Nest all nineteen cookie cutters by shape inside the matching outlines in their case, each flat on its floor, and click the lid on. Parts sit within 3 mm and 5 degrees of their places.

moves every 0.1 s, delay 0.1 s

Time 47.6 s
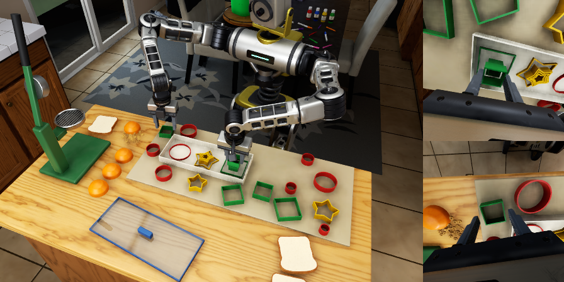C544 R444714494500600500599500483063e428635560 L512711445506598516406500535043e579640437

R500504500 L499505500500501500500
R500506500 L500507500
R500507500 L500509500
R500507500 L500510500500499500500
R500507500 L501510500
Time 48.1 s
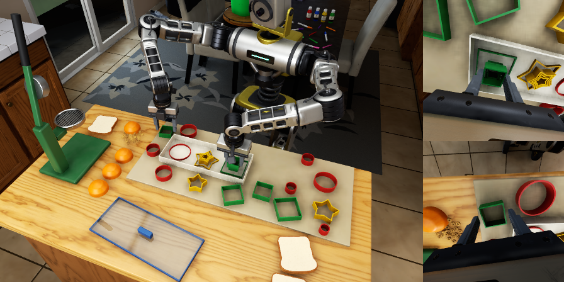C544 R444716494500600500599500484063e428636560 L512714445506598516407500536043e579641437

R500506500 L501508500
R500505500 L500506500
R500503500 L499505500
hold
hold
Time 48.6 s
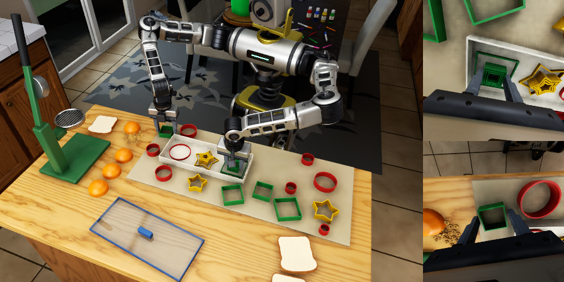C544 R444719494500600500599500483063e428637559 L512718445506598516406500535043e578643437

R500500500500500500478 L500501500500500500510
L500501500500500500507
hold
hold
R500499500 L500499501
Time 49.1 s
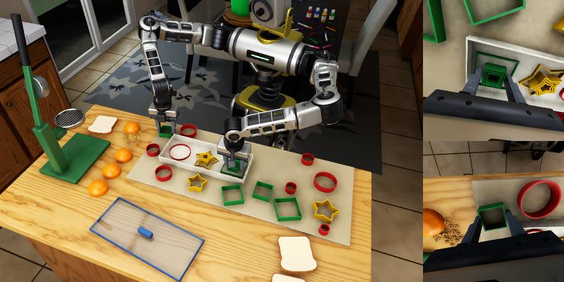C544 R444719494500600500599500484051e428637559 L512718445506598516406500535050e578643437

R500494500 L500493500
R500488500 L500486500
R500481500 L500479500
R500479500 L501477500500499500500
R500486500 L502484499501496500500
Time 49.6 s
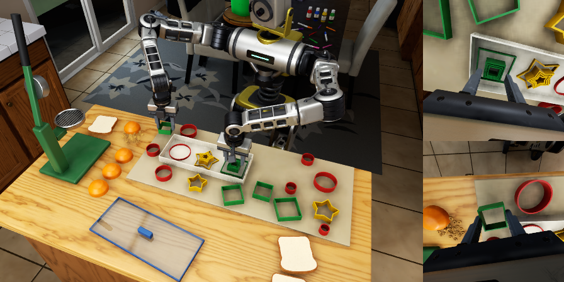C544 R444713494500600500599500483051e428636560 L512711446506598516406500535050e579641437

R501495499 L503494497502493499510
R505496496500501500500 L505499494503488499500
R511493492500502500500 L507500493503484499511
R520493487500502500500 L509500491504482499500
R527495481500502500500e507490475 L510500489504482500500
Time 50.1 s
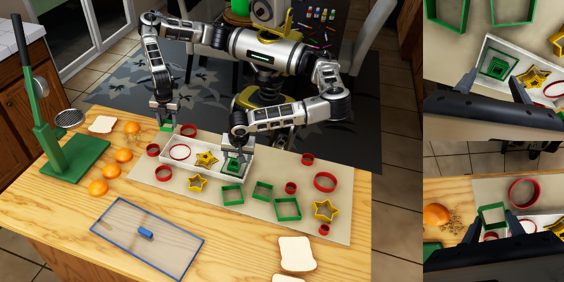C544 R447709491500600500598500482051e428634559 L515708443503598522401500515070e583639436

R533498476500503500500 L510500488504483500500
R538499473500503500500 L510500488504483500500
R540500472500503500500 L510500488504482500500
R541500471500503500500 L510499489504482501500
R541501471500503500500 L510499489504483501500
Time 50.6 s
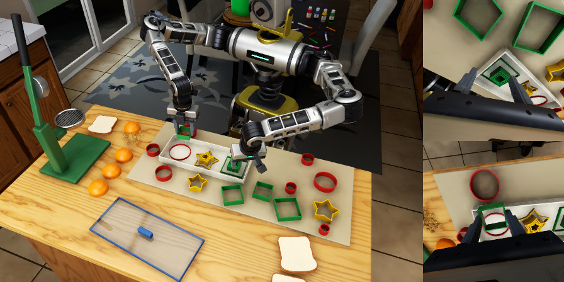C544 R465708479500600500597500477051e435630541 L520708437495596528401500484070e592641435

R540500471499503500500e525497462 L510500488504483501500
R540500472499503499500 L509500487503482501500
R540499471 L509500488503482502500
R540500472500502500500 L509499488503483502500
R540500472500503500500 L510499487504483502500
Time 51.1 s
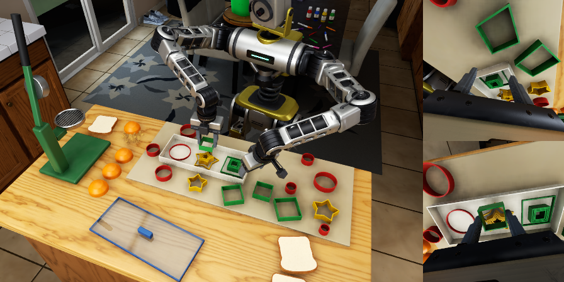C544 R489708462500600500596500472051e448630520 L526708430481593531414500449070e602642436

R539501473499503500500 L509500487503482502500
R536500474499503500500 L509500487503482502500
R530501478500503500500 L509500487503483503500
R524502483500502500500 L510500487502483503500
R517503489499501500500 L509500488502482503500e517498505
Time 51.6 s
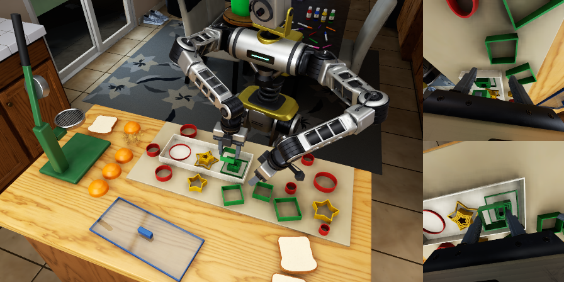C544 R509708448500600501594501466051e466634505 L531708423467590528436500423070e612644437

R510503493499501500500 L508500488502482503500
R504503497 L507502489502484503500
R501504499 L506506491501487503500
R499504500 L504510494501490502500
R499504500 L502511497501494501500
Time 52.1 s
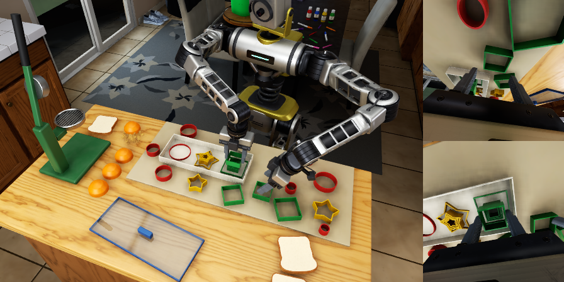C544 R513710446500600500594500465051e472636502 L535709417455587520459500409070e621645440

L500508499
R500502500 L500505499
hold
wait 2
R500501500 L500501500
R500503499 L500503500
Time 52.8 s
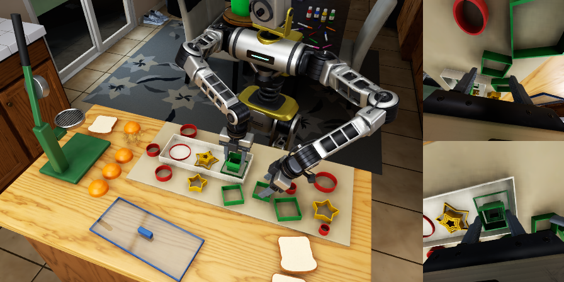C544 R512711446500600500594500465051e472637502 L535713416453587518464500407070e622646440

R500507499 L500506500
R500510500 L500508500
R500511500 L500509500
R500512501 L500509500
R500510501 L500507500
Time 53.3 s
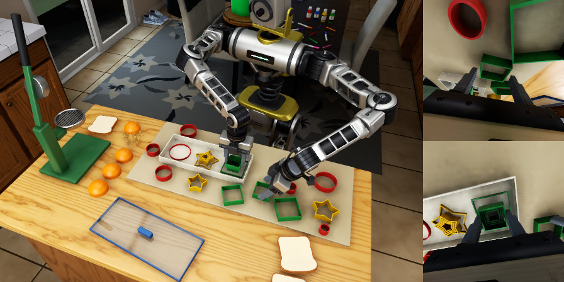C544 R512715445500600500594500465051e472639501 L535716416453587518464500407070e621647440

R500507500 L500505500
R500504500
hold
hold
R500502500500500500510 L500500500500500500479
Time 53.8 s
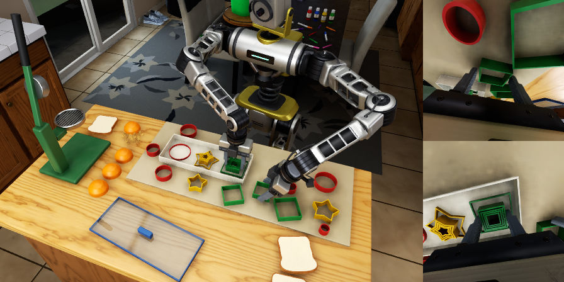C544 R512718446500600500594500465051e472641501 L535718416453587518464500407070e621648440

R500502500500500500507
hold
R500499500
R500498500 L500499500
R500493500 L500494500
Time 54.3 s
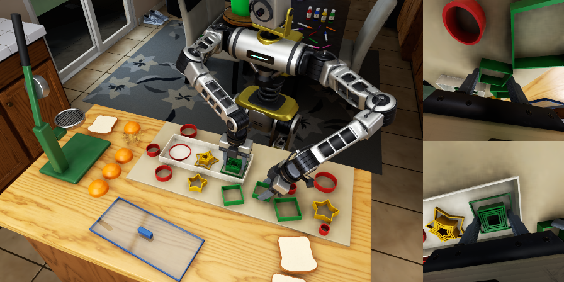C544 R512719446500600500594500465058e472641501 L535718416453587518464500407059e621648440

R500486500 L500487500
R500479500 L500481500
R500476500 L500479500
R495484497499497501500 L500486500
R489493493498493501508 L500495501
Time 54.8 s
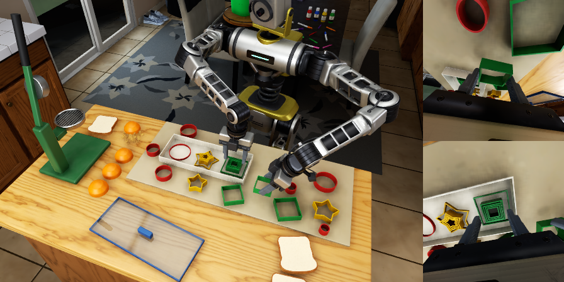C544 R512709445500600499594500466058e471636502 L535710416453587518464500407059e622646440

R480498488497489501500 L496496504
R473499483496486501509 L492492509
R465500479495485501500 L486493517
R461500477495485500500 L481496524
R460500476495485500500 L476498530
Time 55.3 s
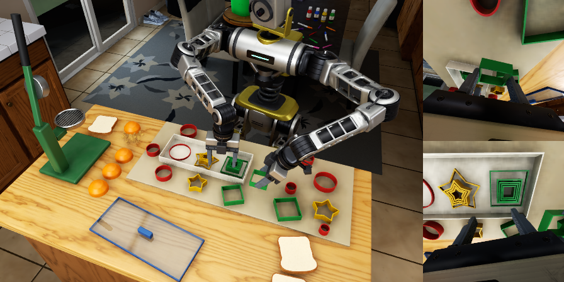C544 R500708438499600493599500486075e467638504 L532707420454587518464500407059e621644440

R463501478495485500500 L473499534500499501500
R469503481495486500500 L472500535e480490495
R476506485496488500500 L474500533500500500500
R484509490497491500500 L478501527
R490511494498494500500 L483502522
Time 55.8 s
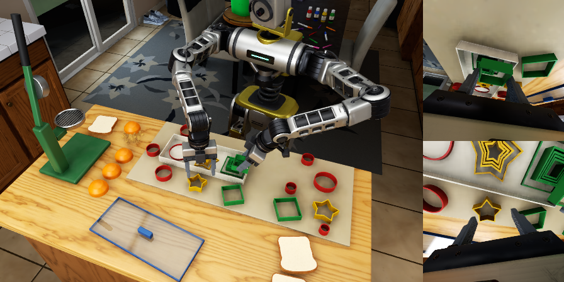C544 R481710426503599485599500514075e464644504 L516707440453587517465500406059e612640438

R495509496 L489502515
R499505499 L493503509
L497504504
L499504501
L500504500
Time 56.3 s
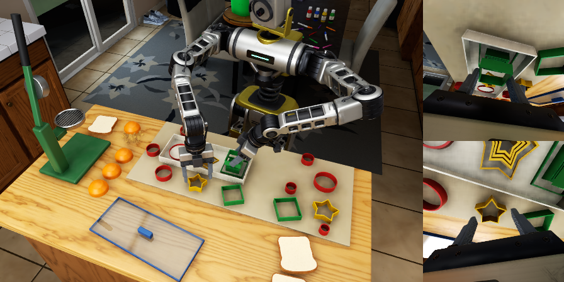C544 R479713425503599483598500518075e464647504 L512708446453587518465500406059e606639437

L500504499
hold
L501502500
hold
hold
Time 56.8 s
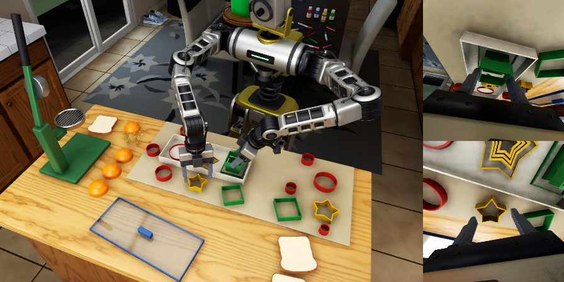C544 R479713425503599483598500518075e464647504 L512710446453587518465500406059e606639437

hold
R500501500 L500501500
R500503500 L500502501
R500505500 L500505501
R500505500 L500507500
R500507499 L500509500
R501508499 L501510500
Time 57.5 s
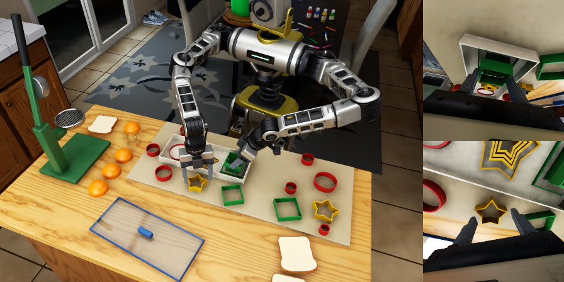C544 R479715425503599483598500518075e464648504 L512712446453587518465500406059e606640436

R501507500 L501510500
R500506501 L500508500
R499505501 L499506500
R499503500 L500505500
hold
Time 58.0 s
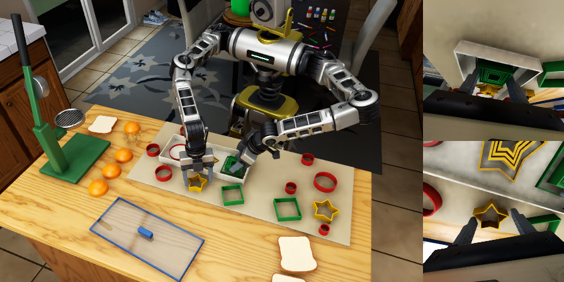C544 R479719425503599483598500518075e464650504 L512717446453586518465500406059e605642436

hold
R501500500499500500479 L500501500500500500510
L500501500500500500507
hold
hold
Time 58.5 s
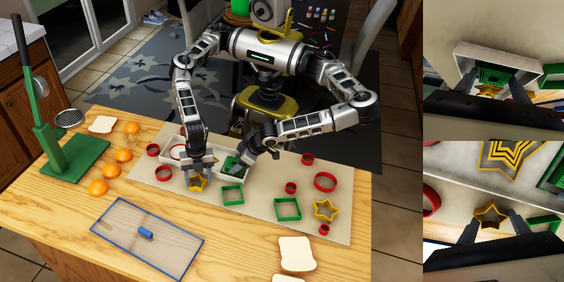C544 R479719425503598483598500518064e464650504 L512718446453587518465500406066e605643436

R500499500 L500499500
R500494500 L500493500
R500488500 L500486499
R500481500 L500478500
R500478501 L501475500500501500500
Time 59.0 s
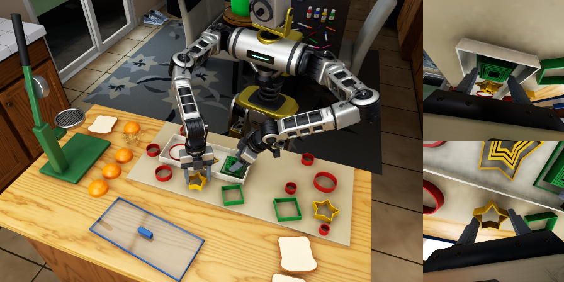C544 R479715425503598482598500518064e464648504 L512714446453587518465500406066e605642436

R501482507501502500500 L505484496499503498500
R503488513501504500500e491482508 L511494490498506496487
R506493522500505500500e484480513 L519499482497510493500
R508495531500507500500e478482519 L527500475496513491486
R510498539500508500500 L534501469495515491500
